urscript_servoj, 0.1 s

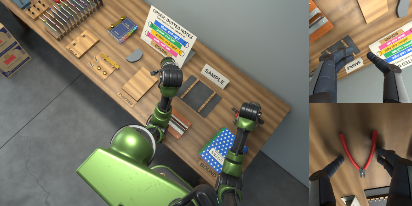R joints -24 27 89 -20 -82 -151, 632 -17 17, -2 1 -100, -99 15 2, 80, tips 0 -49 145, 12 48 147, -12 48 146. L joints 16 22 139 -26 -110 -159, 489 390 228, 26 9 -96, 55 80 23, 29, tips 0 24 145, 12 -23 146, -12 -23 147. Torso joints 526. Base. Camera 22 69 1336, 26 23 -94, 66 -75 -1
servoj([-0.4123, 0.4671, 1.5496, -0.3419, -1.4236, -2.6272]) # right
rq_move(94) # right
set_thumb([0.000, -0.049, 0.145]) # right
set_index([0.012, 0.048, 0.147]) # right
set_middle([-0.012, 0.048, 0.146]) # right
servoj([0.2854, 0.3904, 2.4272, -0.4474, -1.9152, -2.7757]) # left
rq_move(195) # left
set_thumb([0.000, 0.024, 0.145]) # left
set_index([0.012, -0.023, 0.146]) # left
set_middle([-0.012, -0.023, 0.147]) # left
set_torso([0.526])
set_base([0.000, 0.000, 0.0000])

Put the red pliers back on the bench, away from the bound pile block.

servoj([-0.4137, 0.4645, 1.5479, -0.3430, -1.4185, -2.6242]) # right
set_index([0.012, 0.049, 0.147]) # right
servoj([0.2867, 0.3902, 2.4270, -0.4462, -1.9141, -2.7758]) # left
set_thumb([0.000, 0.024, 0.146]) # left
set_middle([-0.012, -0.023, 0.146]) # left
set_base([0.000, 0.000, 0.0002])
